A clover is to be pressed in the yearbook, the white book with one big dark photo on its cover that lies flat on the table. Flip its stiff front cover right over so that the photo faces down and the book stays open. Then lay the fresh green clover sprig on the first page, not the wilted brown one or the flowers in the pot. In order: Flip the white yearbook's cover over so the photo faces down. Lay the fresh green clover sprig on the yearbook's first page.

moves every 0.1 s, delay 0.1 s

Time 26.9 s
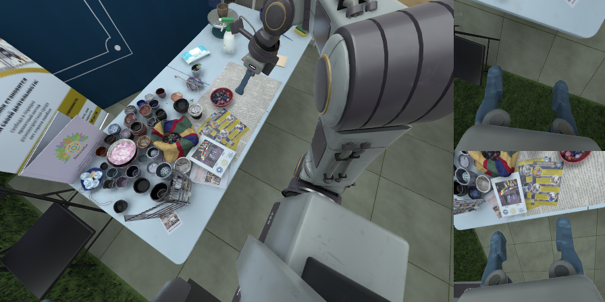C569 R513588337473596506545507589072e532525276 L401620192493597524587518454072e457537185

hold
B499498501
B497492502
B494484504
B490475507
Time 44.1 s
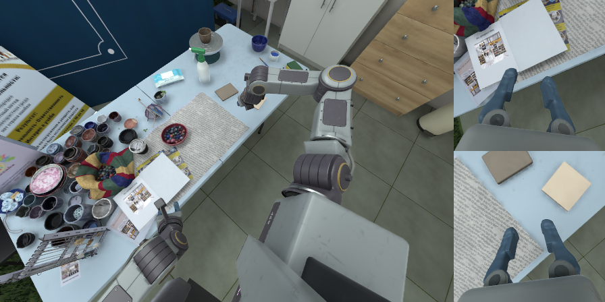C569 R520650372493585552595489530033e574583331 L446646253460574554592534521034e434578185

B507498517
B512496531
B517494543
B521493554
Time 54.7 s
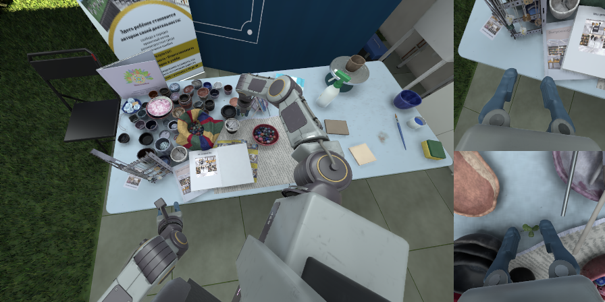C569 R518685380500600502599500486029e540595336 L442648256461574554592534521034e430580189

R500502500
R500502500500500500490
R500502500500500500490
R500502500500500500490
hold
R500502500500500500495
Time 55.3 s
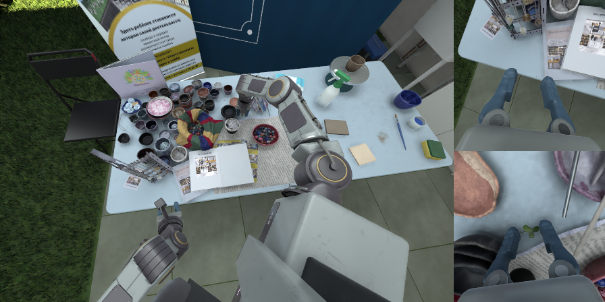C569 R518685380500600501599500486026e539595336 L442648256461574554592534521034e430580188

R500502500500500500494
hold
hold
R500501500500500500507
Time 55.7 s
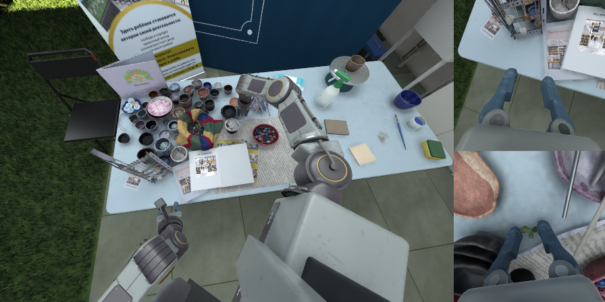C569 R518685380500600501599500486022e539595336 L442648256461574554592534521034e430580188

R500501499500500500510
hold
hold
R502502499500501500491
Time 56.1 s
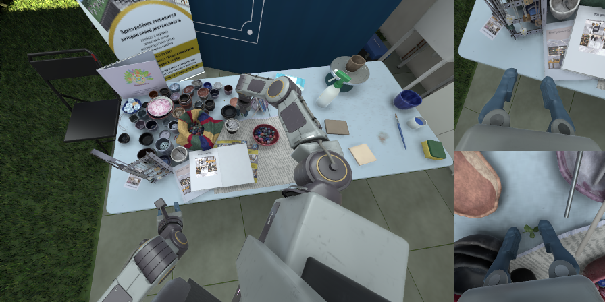C569 R517685380500600501599500486030e539595336 L442648256460574554592534521034e430580188

hold
hold
hold
hold
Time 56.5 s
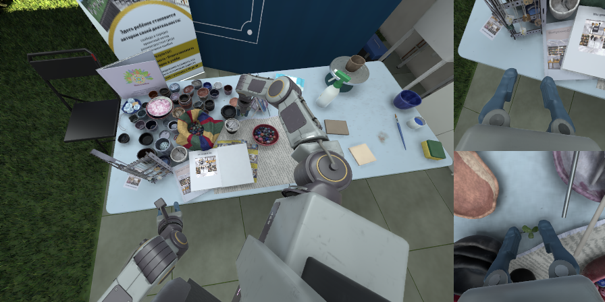C569 R518685380500600501599500485024e539595336 L442648256461574554592534521034e430580188

R500502500500499500496
hold
R500501500500500500490
hold
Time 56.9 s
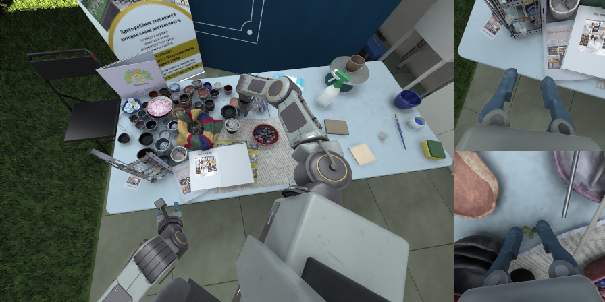C569 R518685380500600501599500486021e539595336 L442648256461574554592534521034e430580188

R500502499500500500505
hold
R501503499500500500509
R501503499500500500515
